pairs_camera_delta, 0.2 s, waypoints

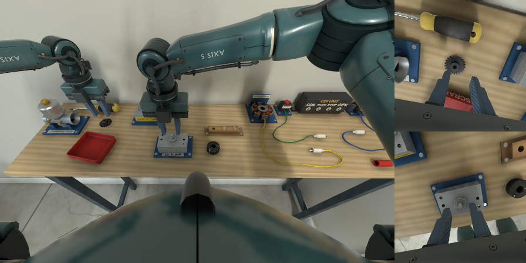R -78 -4 458, 0 64 77, 100 1 -1, 31. L -341 -68 548, 1 65 76, 100 1 -1, 34. Base. Head 0 50. Camera 1337, 0 -64 -77

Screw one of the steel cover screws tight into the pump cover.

R: position x=+17 y=-9 z=+1 rotation rx=+0.1 ry=+0.1 rz=+0.0 grip=-12 | base forward=+0 left=+0 turn_left=+0.0
